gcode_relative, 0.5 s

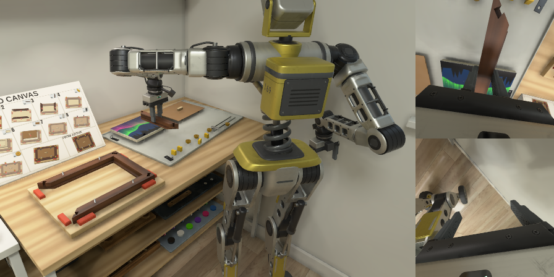R 113 -307 -15, -1 -20 -98, 11 -97 20, 110. L 403 395 107, 1 0 -100, -65 76 0, 29. Base. Camera -822 446 637, 86 -21 -46, -22 -98 4

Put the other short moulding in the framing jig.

T2 G91 G1 X-69.0 Y55.1 Z1.3 A-0.4 B0.1 C31.8 S0.0
